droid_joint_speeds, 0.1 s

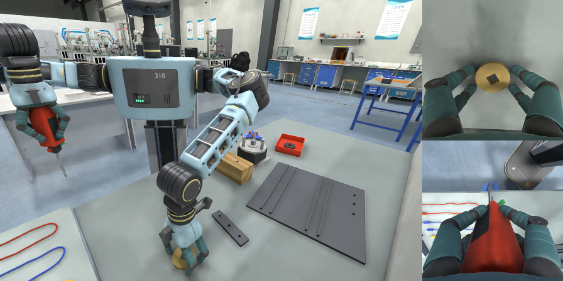R joints 108 65 -85 125 -71 102 112, 369 -223 256, 0 1 -100, -65 76 1, 16, tips 20 -15 129, 19 17 130, -19 19 131, -19 -17 130. L joints 95 21 -121 70 -74 64 88, 556 139 15, 0 0 -100, 72 69 0, 56, tips 18 36 130, 19 -36 131, -19 -36 131, -19 36 131. Torso joints 668. Base. Camera 856 181 476, -89 5 -44, 5 100 2

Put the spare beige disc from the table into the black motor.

[0.00, -0.01, 0.00, -0.01, 0.00, 0.00, 0.00, 0.99, 0.000, 0.000, 0.000, 0.000, 0.000, 0.000, 0.000, 0.000, 0.000, 0.000, 0.000, 0.000, -0.02, -0.01, 0.01, -0.05, 0.01, 0.01, -0.03, 0.50, 0.000, 0.000, 0.000, 0.000, 0.000, 0.000, 0.000, 0.000, 0.000, 0.000, 0.000, 0.000, -0.001, 0.000, 0.000, 0.00]
